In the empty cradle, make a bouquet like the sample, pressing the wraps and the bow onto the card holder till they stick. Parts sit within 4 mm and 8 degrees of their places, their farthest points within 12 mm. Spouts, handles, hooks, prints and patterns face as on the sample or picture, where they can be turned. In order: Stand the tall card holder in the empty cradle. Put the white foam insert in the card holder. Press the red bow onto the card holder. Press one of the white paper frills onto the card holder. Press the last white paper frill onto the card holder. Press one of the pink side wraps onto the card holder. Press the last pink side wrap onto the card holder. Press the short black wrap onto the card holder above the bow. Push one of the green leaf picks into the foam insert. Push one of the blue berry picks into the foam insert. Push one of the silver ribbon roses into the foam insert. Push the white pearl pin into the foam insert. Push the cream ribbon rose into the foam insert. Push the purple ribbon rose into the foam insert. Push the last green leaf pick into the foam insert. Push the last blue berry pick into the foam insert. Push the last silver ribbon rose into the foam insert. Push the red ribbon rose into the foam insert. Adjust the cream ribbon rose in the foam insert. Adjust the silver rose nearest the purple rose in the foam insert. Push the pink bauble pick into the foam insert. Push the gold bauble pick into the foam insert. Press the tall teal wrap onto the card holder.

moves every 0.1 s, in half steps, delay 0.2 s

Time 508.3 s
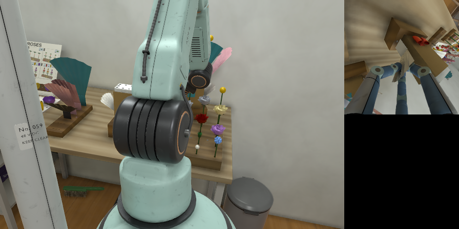C529 R497613476445572543427434516000t500492646i505503645m495503646e510492413

R489508506504498507500
R487510507502500508500
R487508505502500510500
R490502502502500510500
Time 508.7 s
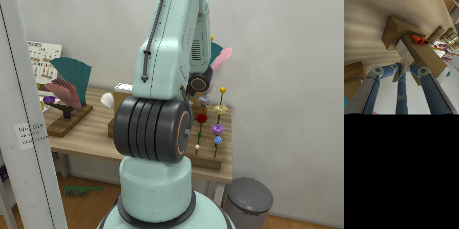C529 R495615477441568543430430514000t500492646i505503645m495503646e511494415

R494500501502500512500
R496500501503500516500
R498500500503500516500
R496500501503500514500
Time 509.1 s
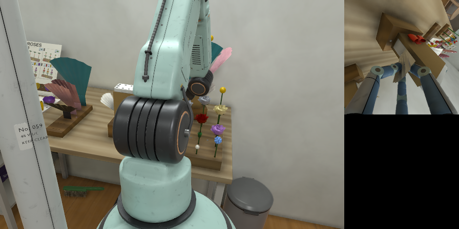C529 R493615478436562544436424513000t500492645i505503645m496504646e513497418

hold
R494500501501500504500
hold
Rt500530477
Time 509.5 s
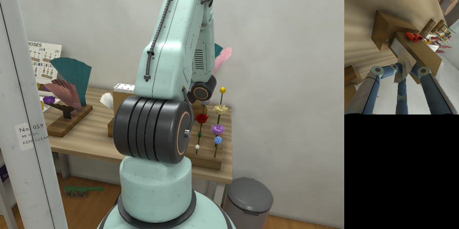C529 R492615478431557545442420512000t500493645i505504645m496504646e515500420

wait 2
R498502502500498498500
R500502502499498494500
R500500500497500486500
R498500498496500478500
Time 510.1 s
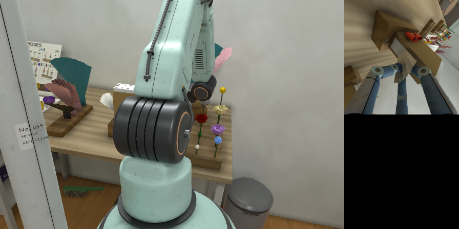C529 R492615478431557545441420512000t500493645i505504645m496504646e515500420

R498498500495500476500
R500498500496500478500
R500498500497500484500
R500498500498500488500
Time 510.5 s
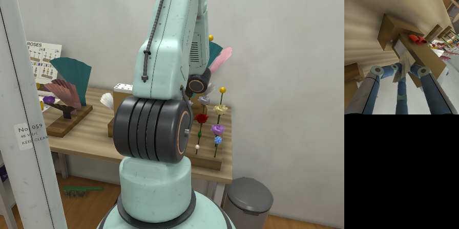C529 R493615478440568543430430514000t500493645i505504645m496504646e511495417

hold
R500500500499500496500
hold
hold
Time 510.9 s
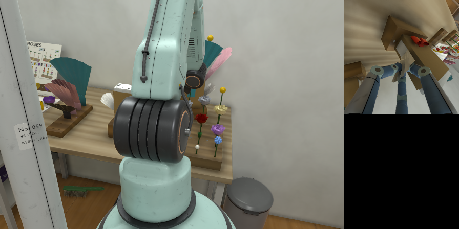C529 R493615478445572542425435515000t500493645i505504645m495504646e508493414

hold
R502500500501500504500t500517490i480488484m521487483
R502500500502500508500t500499500i499500500m501500500
R500500500502500508500t500498500i502501500m498501500
R500500500502500508500t500496500i503502500m497502500
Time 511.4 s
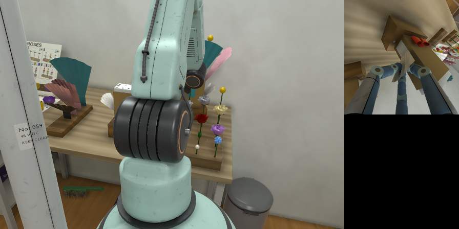C529 R493615478445572542426435515000t500492645i505504645m495504646e508493414

R498500500t500490500i508505500m490505500
Rt500486500i510505500m487506500
R498498500t500491500i509505500m486507500
Rt500497500i506503500m493504500
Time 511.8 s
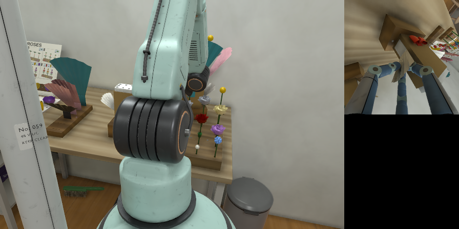C529 R493615478441569543429431514004t500488646i508506646m493505646e510495416

R498498500i503501501
Ri502500501m501500501
hold
hold
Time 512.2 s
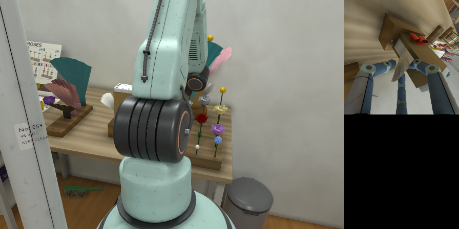C529 R492614478441568543429431514028t500478646i518511646m480512646e510494415

hold
R507492494t500499501i501501500m499500500
R516480487
R526466478t500499500
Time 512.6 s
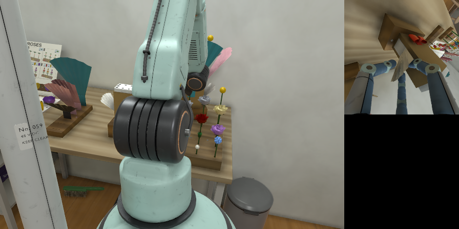C529 R492614478441568543429431514028t500478646i519511647m481511647e510494415

R534456475
R524456477498502500500
R502458481498506500500
R468452484494514501500
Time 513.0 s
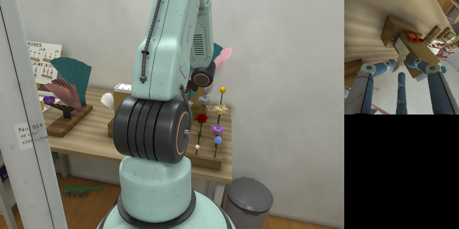C529 R498607474441568543429431514030t500477647i520512647m480512647e511489409

R438446484490524502500
R418450486488530500500
R407456486486532503500
R406468490484532503500
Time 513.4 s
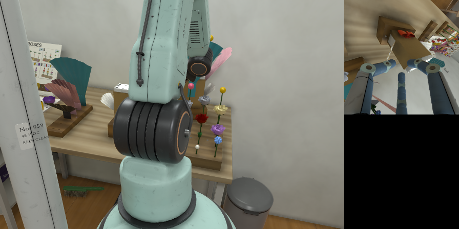C529 R494599470444569546431431522030t500477646i520512647m480511647e504481398

R403474495482534504500
R400478502485534505500
R400482508489534504500
R399484514491534504500
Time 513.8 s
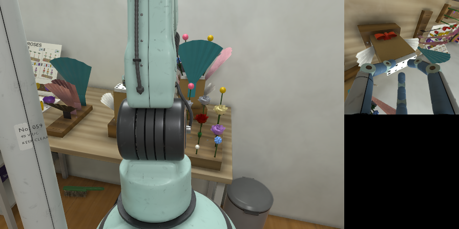C529 R472589468457575551442434548030t500477646i520512647m480511647e492475383

R394482519493534507500
R393480524496534509500
R394482521496534509500
R393484517498534511500
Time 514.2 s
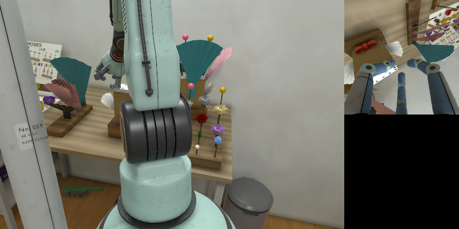C529 R453586471467577554457437564030t500477646i520512647m480511647e486474379

R393486517500534512500
R395492517500534512500
R395504515498534513500
R402518512496534513500
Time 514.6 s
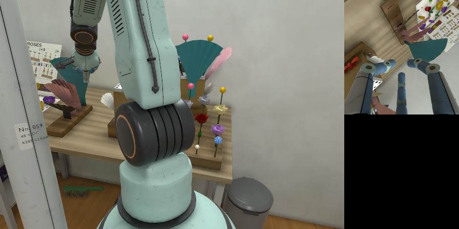C529 R427582476478576561484436575030t500477646i520512647m480512647e477477384

R410530510496532511500
R431538510495524507500
R453538511495516505500
R476530513496508503500
